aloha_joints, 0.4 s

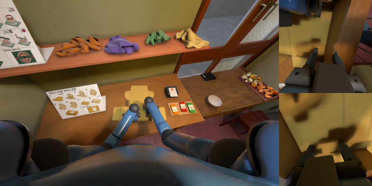R joints -19 12 70 0 -82 -71, 475 -79 15, 0 0 -100, 100 0 0, 85. L joints -30 0 95 0 -94 -60, 385 37 66, 0 0 -100, -100 0 0, 50. Torso joints 819. Base. Head 0 56. Camera 96 0 914, 56 0 -83, 0 -100 0
[-0.526, -0.004, 1.652, 0.000, -1.648, -1.043, 0.53, -0.332, 0.210, 1.225, 0.000, -1.437, -1.240, 0.91, 0.819, 0.000, 0.000, 0.000, -0.001, 0.977]

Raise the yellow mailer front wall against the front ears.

[-0.520, 0.006, 1.639, 0.004, -1.651, -1.049, 0.10, -0.331, 0.218, 1.170, 0.002, -1.390, -1.242, 0.91, 0.818, 0.000, 0.000, 0.000, 0.002, 0.977]
